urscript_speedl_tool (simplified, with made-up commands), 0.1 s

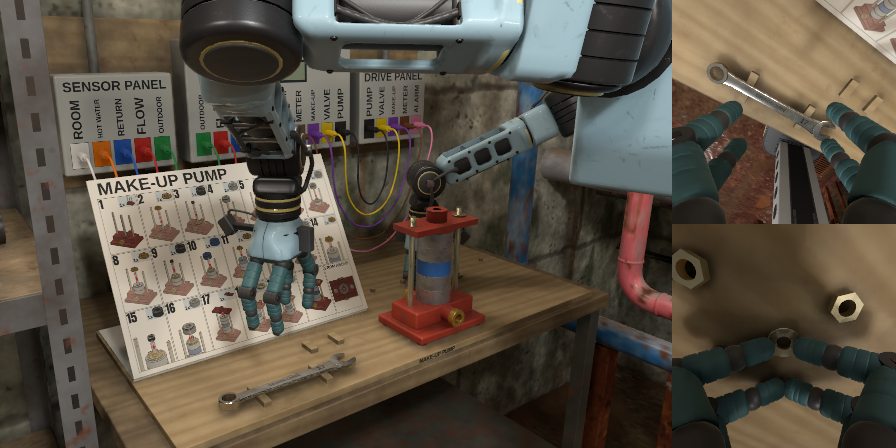R 172 459 1120, 0 100 0, -29 0 -96, 12, tips 18 -14 108, 19 14 108, -19 7 108, -19 -7 108. L -75 342 751, 0 100 1, 41 -1 91, 68, tips 18 43 131, 19 -42 131, -19 -42 131, -19 42 131. Base. Camera 464, 0 28 96, 100 0 0

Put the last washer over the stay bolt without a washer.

right: speedl(in_tool([0.000, 0.000, 0.000, 0.00, 0.00, 0.00]), a=5)
right: rq_move(255)
right: set_thumb([0.000, 0.000, 0.000])
right: set_index([0.000, 0.000, 0.000])
right: set_middle([0.000, 0.000, 0.000])
right: set_ring([0.000, 0.000, 0.000])
left: speedl(in_tool([0.000, 0.000, 0.000, 0.00, 0.00, 0.00]), a=5)
left: rq_move(99)
left: set_thumb([0.000, 0.000, 0.000])
left: set_index([0.000, 0.000, 0.000])
left: set_middle([0.000, 0.000, 0.000])
left: set_ring([0.000, 0.000, 0.000])
set_base([0.000, 0.000, 0.00])
